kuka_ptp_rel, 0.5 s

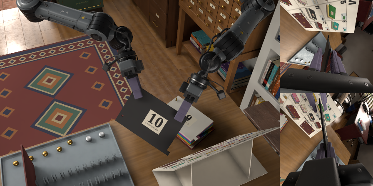R joints 64 38 -81 108 -37 -49 42, 586 -56 332, 71 27 -64, 70 -22 68, 9. L joints 55 33 -61 82 -45 -21 -3, 661 81 295, 52 -48 -71, 71 -21 67, 27. Torso joints 641. Base. Camera 1271 -58 1081, -68 1 -73, 3 100 -2

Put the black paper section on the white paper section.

R: PTP_REL {A1 1.12, A2 0.13, A3 -1.27, A4 0.09, A5 0.14, A6 0.31, A7 0.89}
R: GRIP(0.0)
L: PTP_REL {A1 0.13, A2 -1.77, A3 -0.64, A4 -2.84, A5 1.19, A6 0.46, A7 -1.42}
L: GRIP(0.0)
